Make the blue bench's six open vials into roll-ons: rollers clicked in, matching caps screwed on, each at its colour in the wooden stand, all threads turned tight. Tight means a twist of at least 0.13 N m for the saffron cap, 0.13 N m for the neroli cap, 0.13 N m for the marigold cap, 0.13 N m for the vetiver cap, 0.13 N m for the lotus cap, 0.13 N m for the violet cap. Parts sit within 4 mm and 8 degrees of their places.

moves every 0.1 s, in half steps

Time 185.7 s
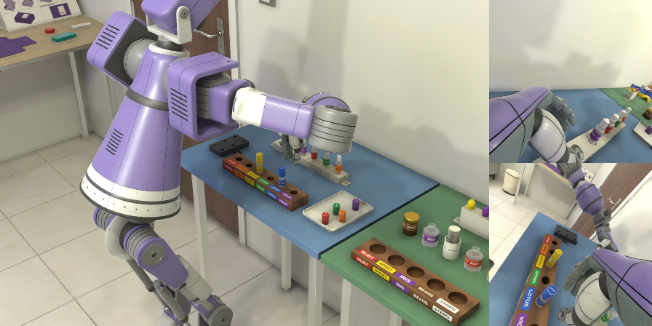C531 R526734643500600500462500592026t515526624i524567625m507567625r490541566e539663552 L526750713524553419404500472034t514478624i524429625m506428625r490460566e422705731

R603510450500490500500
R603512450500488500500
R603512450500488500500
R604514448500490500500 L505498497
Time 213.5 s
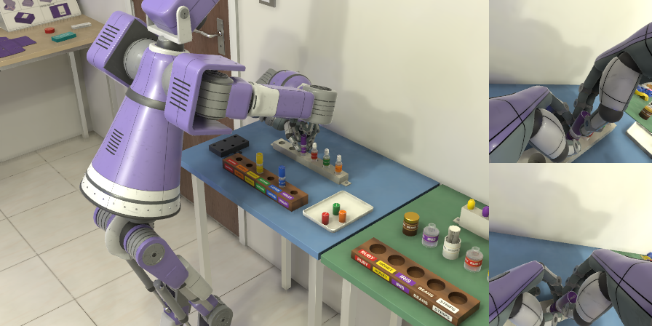C531 R536744695501600500600499498011t513534623i523558625m507561625r490543556e539684627 L536754696524553419404500472012t515467624i525441625m509439626r490457556e430709726

R501498498500462500500t512525490i498489496m498487494 Lt500501500i500499500m500499500
R500494500500452500500t511523491m498488495e524478465 L499498504t500501500i501499500m501499500
R500478500500458500500t507522492m499490496 L496492515t500502500i500499500m501499500
R498460499500470500500t499520492m500494497 L492484529500498500500t500502500i500498500m500499499
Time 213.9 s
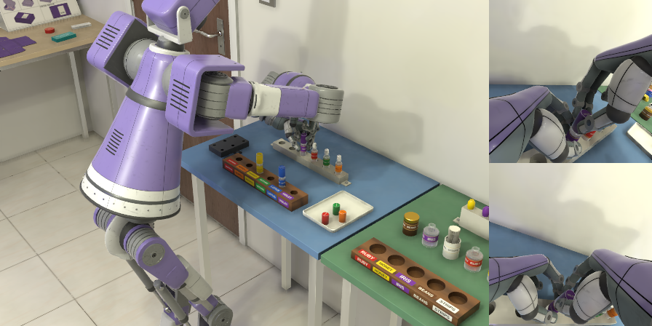C531 R536743695501600500597499526009t525535623i524561626m505556623r490543556e543680621 L536753697524553419404500472017t515470624i525439626m509437627r490457556e430708726

R488444490500468500500t495515495i498488496m501498499 L491480534t500506500i500493500m500494499r500501502
R472442477499460502500t493512496i498489496m501499499 L490482528498498499500t500508500i499490499m499491499r500502506
R449460455499450502500t493514495i498488496m500497499e523470444 L496488515i499492500m498493500r500503507
R431484436500442500500t495517493m500494497e521480430 Lr500502506
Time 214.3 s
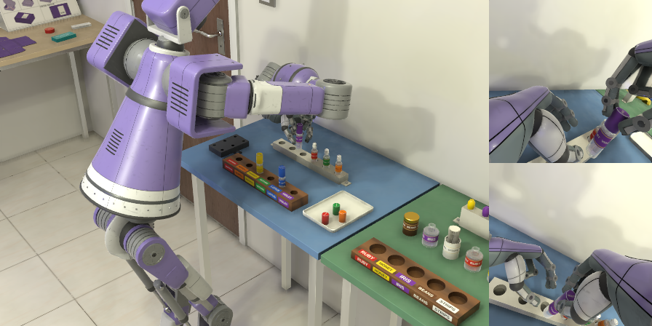C531 R531732690501600500586499551011t520534624i524561626m506559625r490543556e547673613 L534750703525552419405500470032t515477624i525430625m508429625r490459561e427707728

R442500413500434500500t497518493e521480398 Lr500500505
R473502403499430502500m500492496 Lm499500500r500500503
R508502395497426503500
R534502396499428502500 Lr500500501
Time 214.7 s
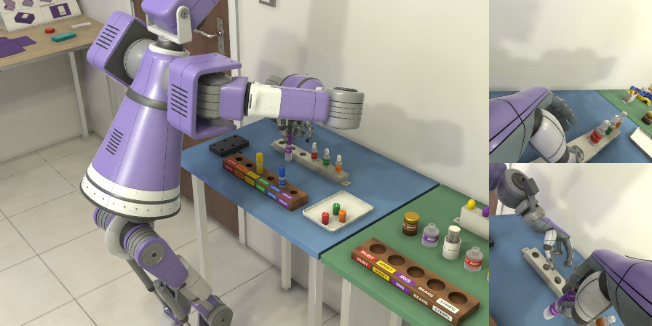C531 R524732671501600499551500586011t518534623i524561625m505560625r490543556e550669587 L534750703525552419405500470035t514478624i524429626m507428626r490460565e427707728

R543500406500434503500
R544500412499438502500e461454370
R534500414499442502500t498517494e458460396
R518500414500446500500
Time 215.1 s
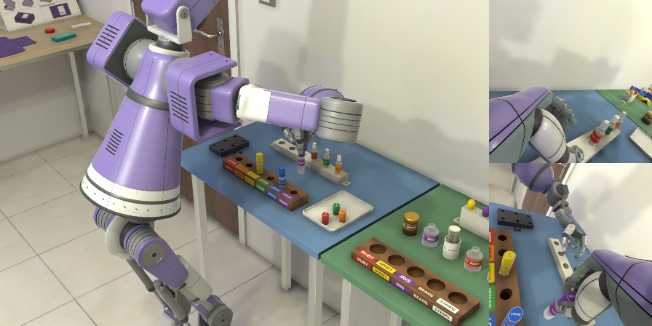C531 R532732652501600499508501600011t518534623i524560625m505560625r490543556e543661558 L534750703525552419405500470035t514478624i524429626m506428626r490460566e427707728

R495502418502450501500
R470504429502454501500
R458512447499460502500
R466520469497470500500
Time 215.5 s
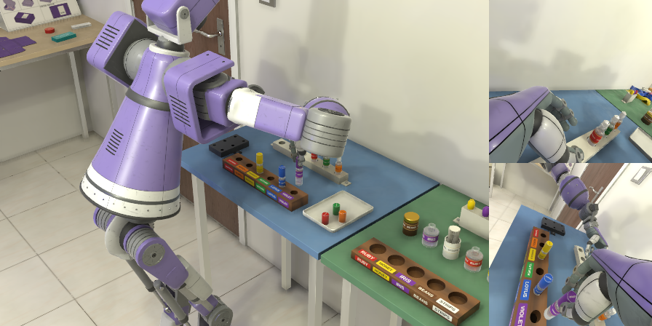C531 R527733638500600501476499597011t516534624i524560625m505560625r490543556e534661545 L534750703525552419405500470035t514478624i524429626m506428626r490460566e427707728

R483522486497480500500
R495514496
hold
Rt499518493i498490496
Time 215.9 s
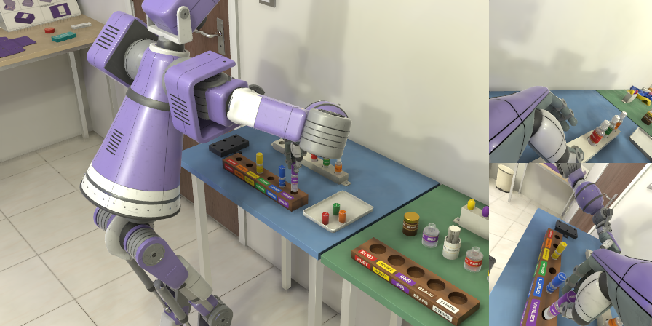C531 R525736636500600500468500595011t516534624i524560625m505560625r490543556e535662545 L534750703525552419405500470035t514478624i524429626m506428626r490460566e427707728

hold
hold
hold
hold
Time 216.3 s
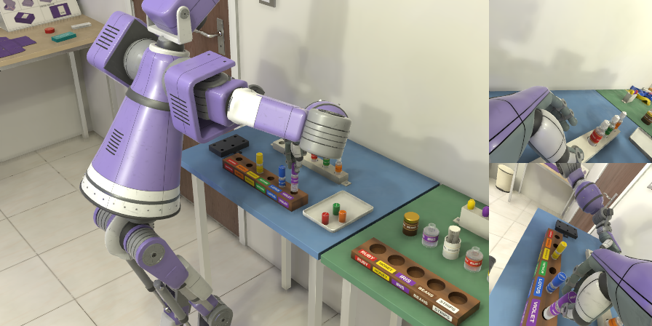C531 R525736636500600500468500595011t514534623i524559625m505561625r490543556e535662545 L534750703525552419405500470035t514478624i524429626m506428626r490460566e427707728

R499502502
R497506503
R499510502
R500512500
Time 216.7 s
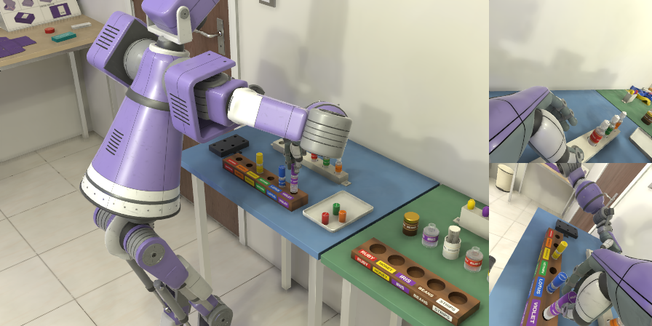C531 R525737637500600500468500595011t514534623i523559625m505561625r490543556e535662546 L534750703525552419405500470035t514478624i524429626m506428626r490460566e427707728

R500512500
R500512500
R500512500
R500512500
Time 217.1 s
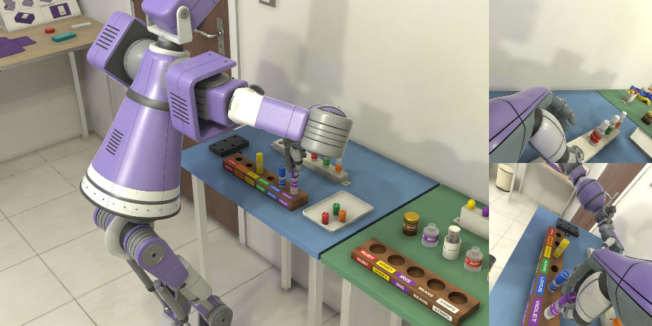C531 R525740637500600500468500595011t514534623i523559625m505561625r490543556e536662547 L534750703525552419405500470035t514478624i524429626m506428626r490460566e427707728

R500512500
R500512500
R500512500
R500512500
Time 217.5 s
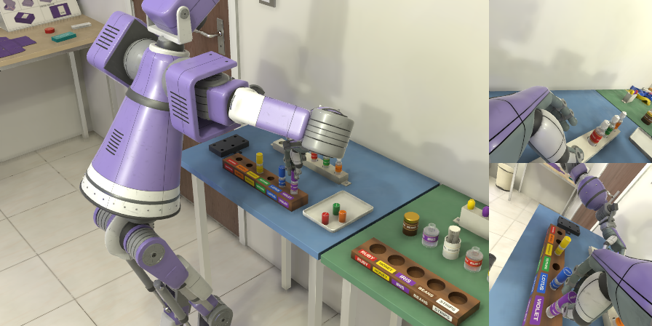C531 R525742637500600500468500595011t514534623i523559625m505561625r490543556e536663548 L534750703525552419405500470035t514478624i524429626m506428626r490460566e427707728

R500512500
R500512500
R500510500
R500500500
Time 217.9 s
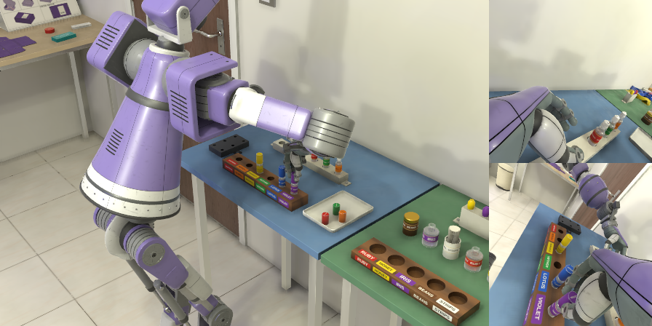C531 R525744637500600500468500595011t514533623i523559625m505561625r490543556e537663548 L534750703525552419405500470035t514478624i524429626m506428626r490460566e427707728

hold
hold
hold
hold
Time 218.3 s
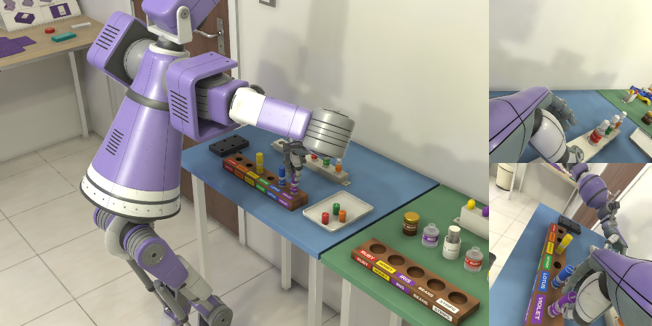C531 R525744637500600500468500595011t514533623i523559625m505561625r490543556e537663548 L534750703525552419405500470035t514478624i524429626m506428626r490460566e427707728

hold
Rt502518494i498492497
Rt501509498i499496499m500496499
Rt500499500i501500500m500500501
R500500500i500501500m500501500
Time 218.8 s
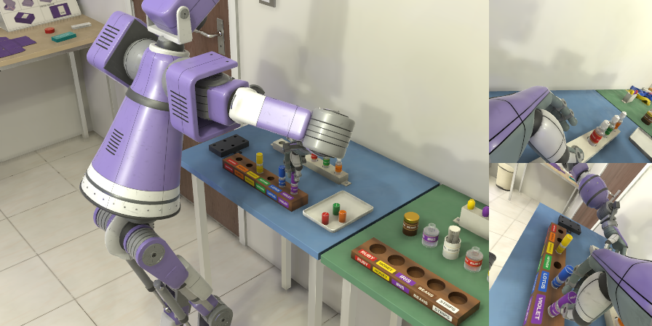C531 R525744637500600500468500595013t514532624i524560625m505561625r490543556e537663548 L534750703525552419405500470035t514478624i524429626m506428626r490460566e427707728

Rt500499500i500501500m500502500
Rt500499500i499502500m500502500
Rt500497500i500503500m500503500
Rt500496499i500504499m500504499
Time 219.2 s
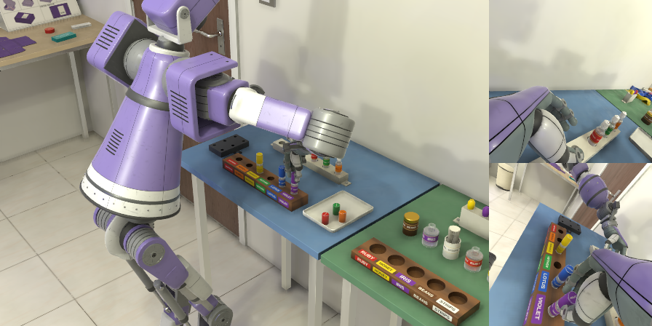C531 R525744637500600500468500595018t514530624i523562625m505564626r490543556e537663548 L534750703525552419405500470035t514478624i524429626m506428626r490460566e427707728

Rt500497500i500504500r500499502
Rt501498500m500502500r500499505
Rt501499501i500502501m501501501r500497506
Rr500498506
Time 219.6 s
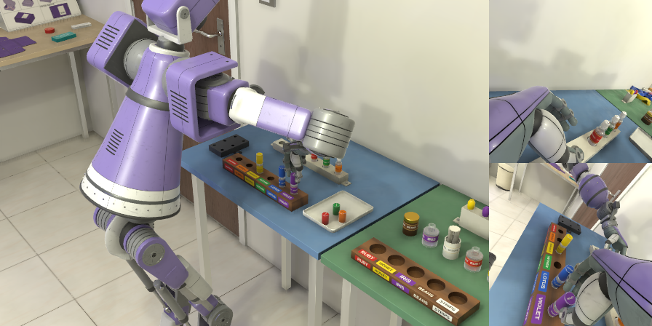C531 R525744637500600500468500595025t514527624i523566625m506567625r490541560e537663548 L534750703525552419405500470035t514478624i524429626m506428626r490460566e427707728

Ri500501500r500499505
R500498500r500500504
hold
R500488500500498500500
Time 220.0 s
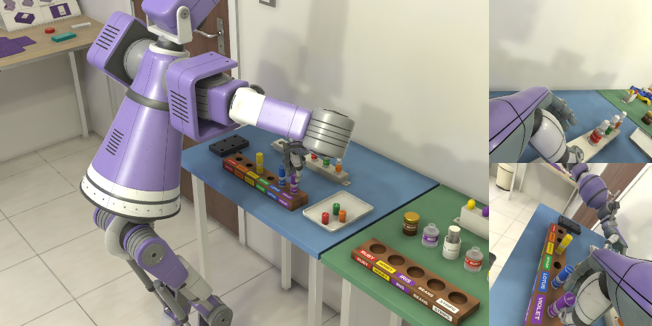C531 R525744637500600500468500595025t514527624i523567625m506567626r490540565e537663548 L534750703525552419405500470035t514478624i524429626m506428626r490460566e427707728

R500472500500494500500
R508456491500492500500
R517450476500490500500
R528462456500488500500
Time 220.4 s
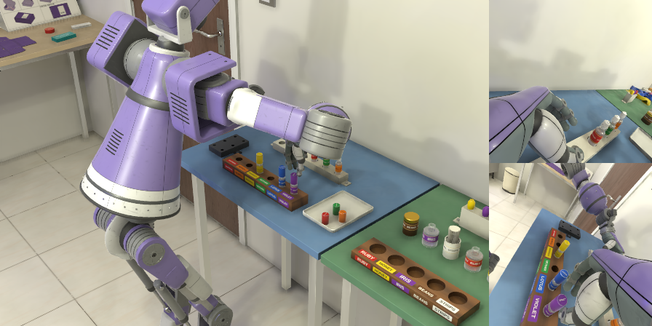C531 R526736634500600500463500593025t514527624i523567625m506567626r490540566e534662544 L534750703525552419405500470035t514478624i524429626m506428626r490460566e427707728

R539488439500488500500
R547508430500488500500
R551516425500488500500
R550518427500488500500 L507498495
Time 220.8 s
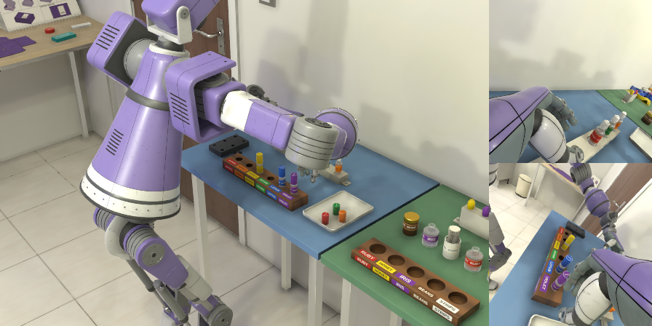C531 R535736621500600501455500589025t514527624i523567625m506567626r490540566e526662536 L534750703525552419405500470035t514478624i524429626m506428626r490460566e427707728

R547522430498488499500 L515492484
R541536440498488499500 L527492470
R531552456498488499500 L534494458
R519556474500490500500 L530502460
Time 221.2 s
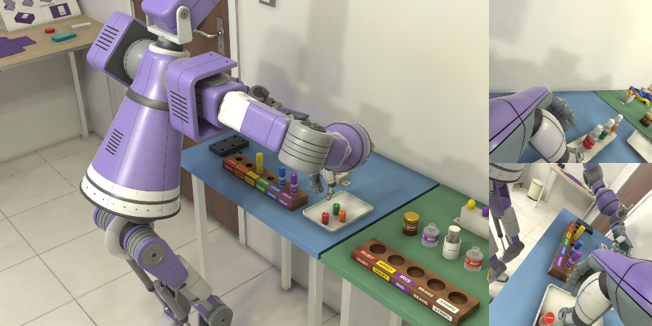C531 R543743609500600500448500585025t514527624i523567625m506567626r490540566e524663534 L539749698525552419404500470035t514478624i524429626m506428626r490460566e431707727

R509546489500492500500 L522506467
R503528497498494499500 L511510480
hold
hold
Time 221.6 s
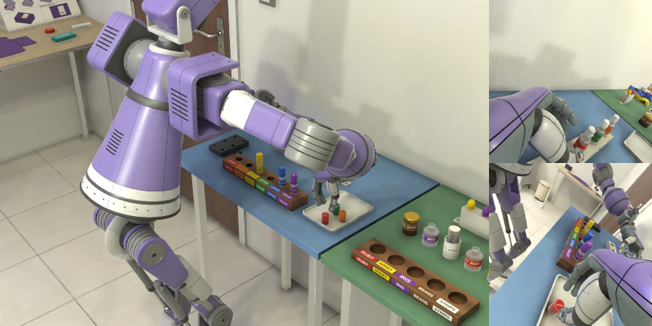C531 R545749607500600500444500583025t514527624i523567625m506567626r490540566e527663537 L542750693525552419404500470035t514478624i524429626m506428626r490460566e435708725

hold
R500516500 L501504493
R500532500 L504510485502502501500
R500540500 L506514477
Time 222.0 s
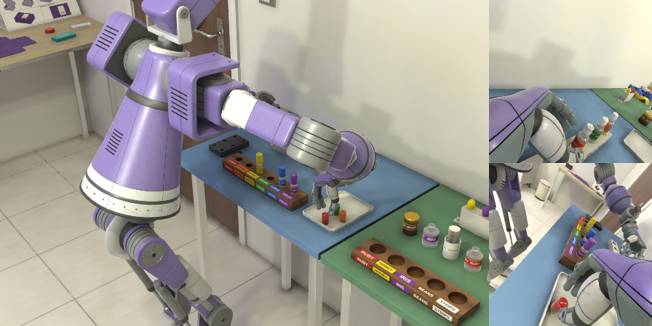C531 R545753607500600500444500583025t514527624i523567625m506567626r490540566e528664538 L542751691524553419404500471035t514478624i524429626m506428626r490460566e435708725

R502536501 L507516475
R500530500 L506516477
R500522500 L504510485
R500512500 L502504491
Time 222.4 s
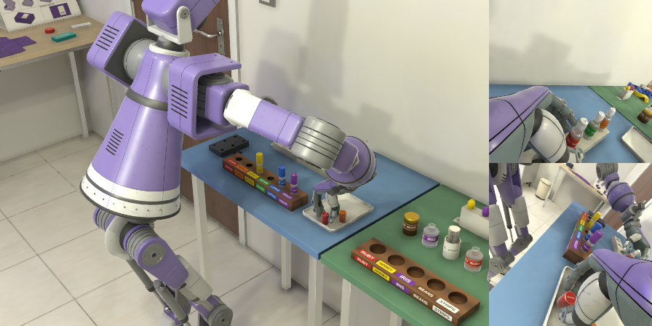C531 R545759607500600500444500583025t514527624i523567625m506567626r490540566e531665541 L543754687524553419404500471035t514478624i524429626m506428626r490460566e437709723

hold
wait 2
Rt501505500i500496500m500494500
hold
Ri500496500m500494499
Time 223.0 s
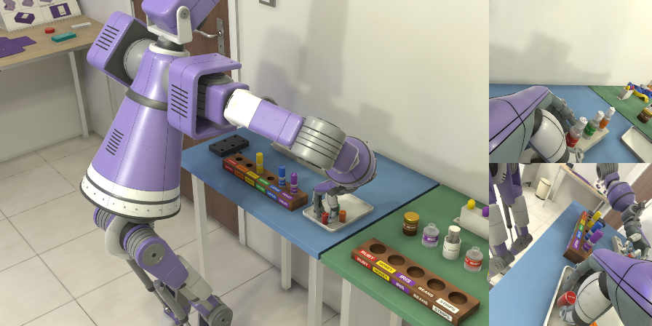C531 R545759607501600500444500583019t515530624i523564625m506563626r490540566e531665541 L543754687524553419404500471035t514478624i524429626m506428626r490460566e437710723

Rt500504500i500495500m500496499
Rt499500500i501500500m500499500
Rt500506498i500498499m500497499r500500499
Rt501512496i499496498m500494497r500500497
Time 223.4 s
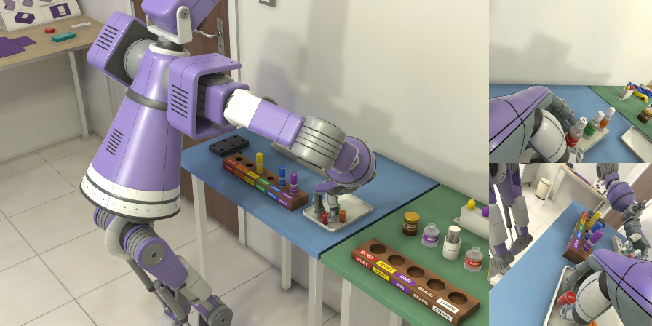C531 R545759607501600500444500583016t515531624i524562625m506561626r490540566e531665541 L543754687524553419404500471035t514478624i524429626m506428626r490460566e437710723

Rt502515495i499494498m499492497
R500494500502498501500i499494498r500500497
R500480500502494501500i499493498m499492497r500500497
R500460500500488500500t501514496
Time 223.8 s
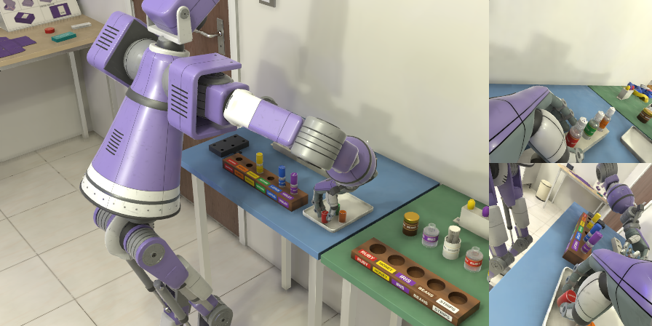C531 R545757607500600501443500582012t516534624i524562625m506560625r490540562e530665540 L543754687524553419404500471035t514478624i524429626m506428626r490460566e437710723

R500440500498480499500r500500497
R501422506500476500500t500515495m500492496r500501497
R500408516499476502500t500516495i499492498m500491496
R500416538499476502500t501518494i498491497m500490496r500501498
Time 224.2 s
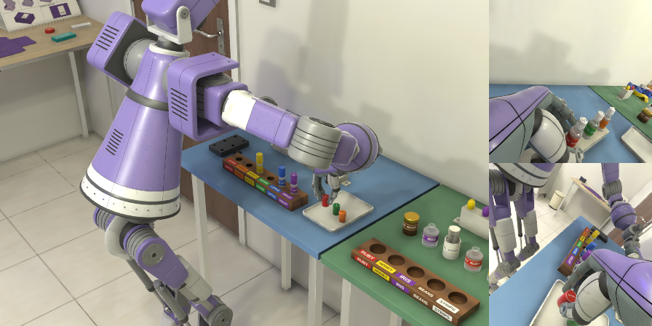C531 R545742609500600500431500572012t516534624i524561625m506560625r490541558e528663538 L543754687524553419404500471035t514478624i524429626m506428626r490460566e437710723

R500438570499476502500r500501498
R500466595499476502500t501518493
R500488604500478500500r500501499e564492589
R499498608500476500500e563492603
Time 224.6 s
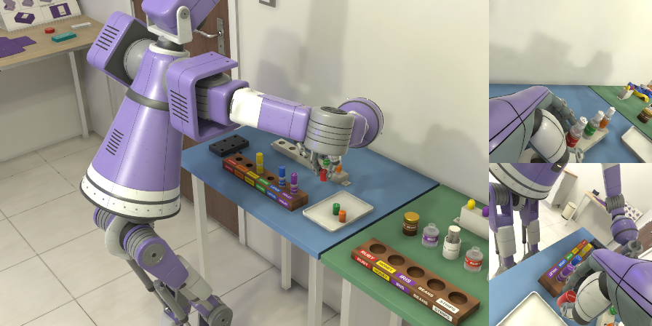C531 R545734625500600500420500560012t515534624i523561625m506560625r490542556e539662551 L543754687524553419404500471035t514478624i524429626m506428626r490460566e437709723

R499500608500476500500e557494611 L500500500
R498502607502476501500e547500613
R499500608503478500500
R499498605501478498500
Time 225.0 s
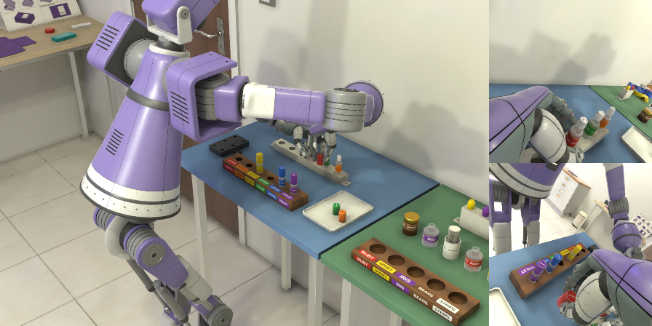C531 R545734648499600500411500545012t516534624i523561625m506560625r490543556e549661574 L543754687524553419404500471035t514478624i524429626m506428626r490460566e437710723

R498500607501476498500
R499502608501476498500
R499502605500478500500e498508625
R499500602500478500500e488508625
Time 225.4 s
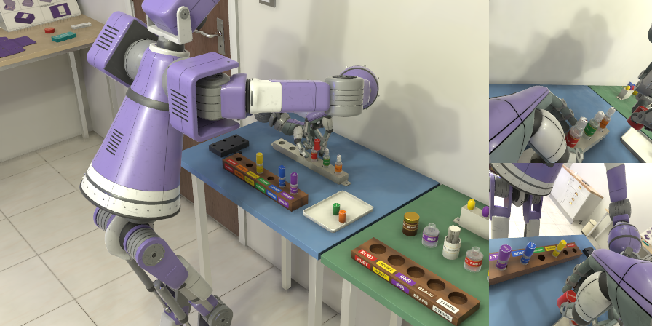C531 R544734670499600500404499529012t516534624i523561625m506560625r490543556e551664600 L543754687524553419404500471035t514478624i524429626m506428626r490460566e437710723

R499504590501478498500e480512613
R498510568501480498500
R499518543501484498500
R500518518t500518494m500490495
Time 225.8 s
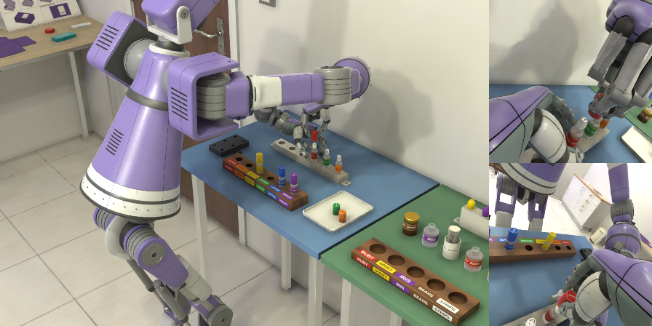C531 R544736684499600500401500516012t516534624i523561625m506560625r490543556e547667619 L543754687524553419404500471035t514478624i524429626m506428626r490460566e437710723

R502510507
R502500501500500500500
hold
hold
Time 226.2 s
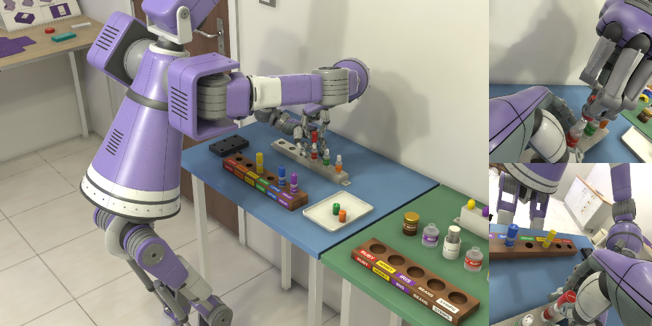C531 R544737685499600500401499515012t515533624i523561625m506560625r490543556e546668620 L543754687524553419404500471035t514478624i524429626m506428626r490460566e437710723

R501504498 Lt501495500i499506500m500506500
R501508498
R501512498 Lt500495500i500506500m500506500
R500512500 Lt500496500i500506500m500506500
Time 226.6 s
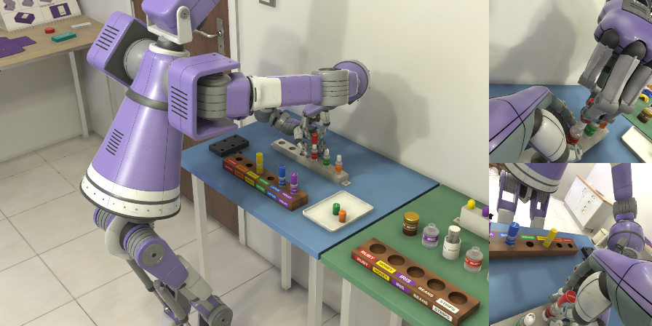C531 R544738685500600500401500515012t515533624i523561625m506560625r490543556e546668620 L543754687524553419404500471023t515473624i524435626m506435626r490460566e437710723

R500512500 Lt500496500i500506500m500506500
R500512500 Lt500496500i500506500m500506500
R500512500 Lt500496500i500507499m500506499
R500512500 Lt500499500i500502499m500502499
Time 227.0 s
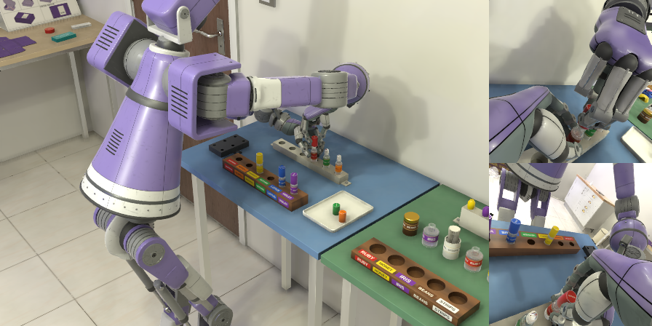C531 R544741685499600500401499515012t515533624i523561625m506560625r490543556e545670621 L544754687524553419404500471016t515471625i524440626m507440626r490460566e437710723

R500512500 Lt500494498i499504498m500504498r500500499
R500512500 Lt501489497i499505498m499505497r500500497
R500512500 Lt501488496i499507498m499507497
R500498500 L500500500r500500497
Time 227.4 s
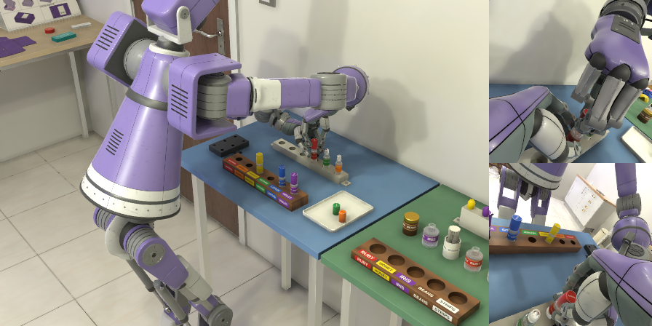C531 R544743685499600500401499515012t515533624i523561625m506560625r490543556e545672621 L544754687524553419404500471014t515469624i524440626m506440625r490460563e437710723

Lr500500497
hold
Lr500500497
hold
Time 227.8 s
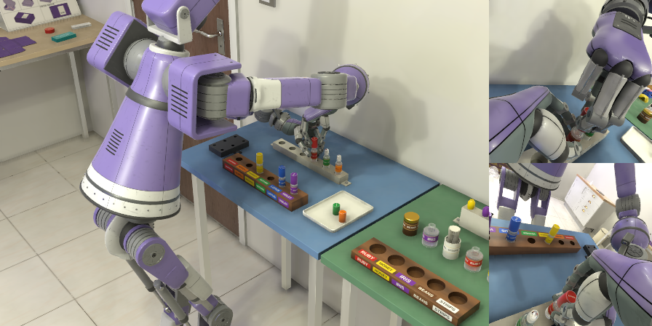C531 R544742685500600500401500515012t515533624i523561625m506560625r490543556e545671621 L544754687524553419404500471014t515469624i524440626m506440625r490460560e437709723

Lm500506498r500499497
R500502500
R500506500
R500510500 Lr500499498
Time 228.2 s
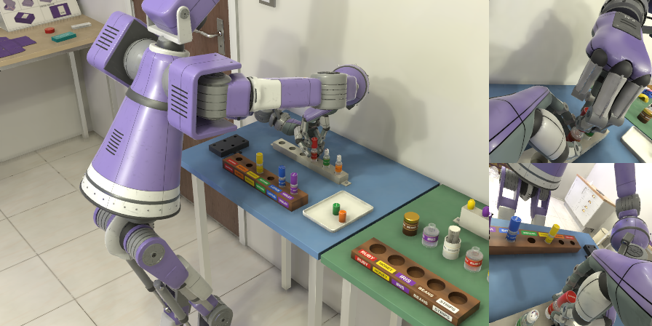C531 R544743685499600500401499515012t515533624i523561625m506560625r490543556e545671621 L544754687524553419404500471014t515469624i524440626m506440626r490459558e437710723

R500512500
R500512500
R501512498
R501514498
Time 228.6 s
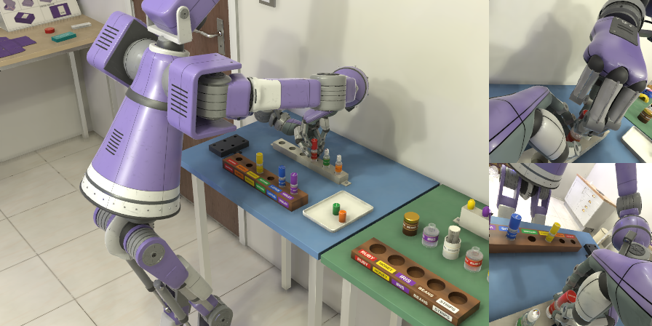C531 R544744685499600500401499515012t515533624i523561625m506560625r490543556e545672622 L544754687524553419404500471014t515469624i524440626m506440626r490458556e437709723

R500500500 L500500500
R500498500
R501500498
hold
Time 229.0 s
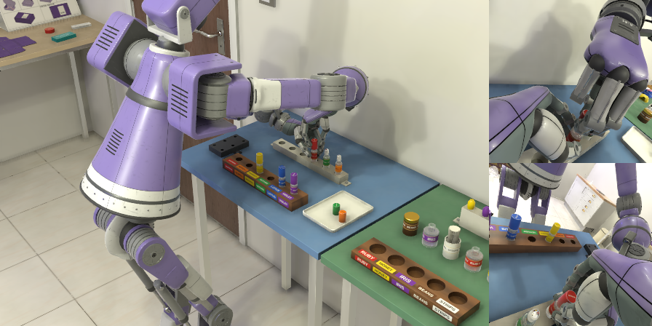C531 R544744685499600500401499515012t515533624i523561625m506560625r490543556e545672622 L544754687524553419404500471014t515469624i524440626m506440626r490458556e437710723

Li498508497m500506497r500499500
hold
R500500500500510500500t500522491i499491497m499489495
R501500498500532500500
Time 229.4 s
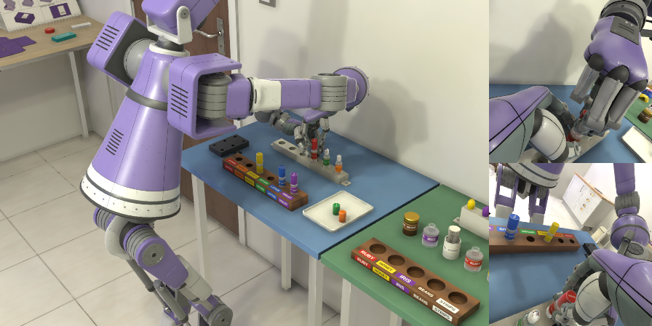C531 R544744685500600500402500520012t514534624i523561625m506560625r490543556e545672621 L544754687524553419404500471014t515469624i524440625m507440625r490457556e437710723

R501500498501560498500t501522491
R501500498501586498500e526480415
R501500498500602500500
R500500497500600500500e516460423
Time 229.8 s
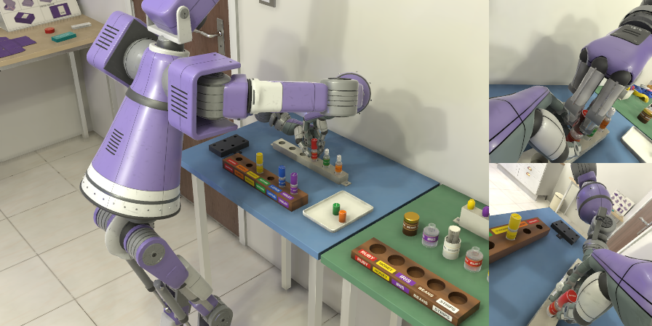C531 R544744685500600500431501572011t513535623i524561625m505560625r490543556e550669606 L544754687524553419404500471014t515469624i524440625m507440625r490457556e437709722

R500502497500594500500t504520492i498490496m500487494
R498500499502566501500
R500500500502538501500 Lt502490498
R500500500500524500500e500470503
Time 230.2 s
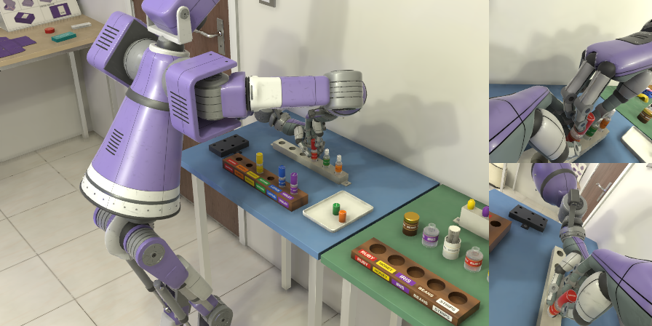C531 R544744685500600500466500594011t513535623i524561624m506560625r490543556e551661598 L544754687524553419404500471014t515469624i524440625m507440625r490457556e437710723

R500500500500522500500
R500500500500520500500
R500500500500520500500t505521492i498490497
R500500500500522500500e493452528
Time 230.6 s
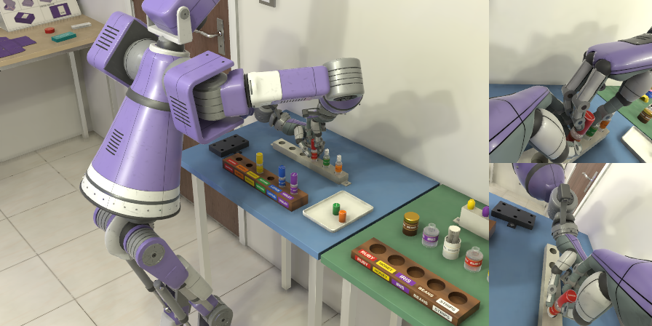C531 R544744685500600500480500598011t514535623i524561625m506560625r490543556e551655600 L544754687524553419404500471014t515469624i524440625m507440625r490457556e437710723

R500500500500522500500
R501500498498522499500e488448537
R498502499497522500500e493472518
R494502498499530502500
